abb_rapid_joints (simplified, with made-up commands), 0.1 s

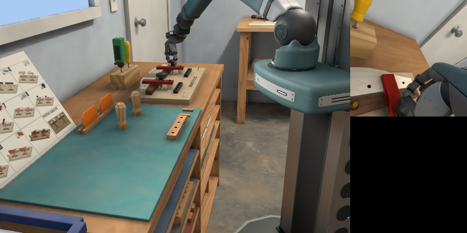R joints 77 56 69 16 2, 254 -712 890, 1 -1 -100, 21 -98 1, 16, tips 7 25 124, 20 68 125, 6 45 70. Torso joints 638. Base. Camera 671 857 1284, -24 -89 -39, -96 28 -3
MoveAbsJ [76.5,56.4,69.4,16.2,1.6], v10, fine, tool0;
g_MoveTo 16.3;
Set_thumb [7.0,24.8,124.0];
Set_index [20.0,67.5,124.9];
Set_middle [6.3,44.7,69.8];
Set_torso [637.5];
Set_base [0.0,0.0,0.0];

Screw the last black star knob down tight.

MoveAbsJ [77.1,56.4,69.3,16.4,1.7], v30, fine, tool0;
g_MoveTo 16.7;
Set_thumb [17.6,22.5,124.2];
Set_index [14.1,73.7,124.9];
Set_middle [6.3,44.6,70.3];
